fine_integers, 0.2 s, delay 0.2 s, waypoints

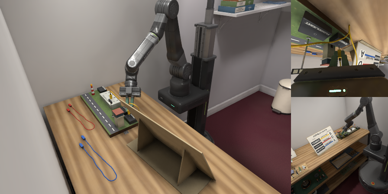R 563 160 87, 45 53 -72, -76 65 0, 11. Base. Camera 947 947 690, -45 -72 -52, -83 55 -4
56279,16043,8660,-10153,21960,4093,1073,0,0,0

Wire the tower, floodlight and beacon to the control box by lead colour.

56360,16051,7883,-10157,21975,4096,0,32,-18,3
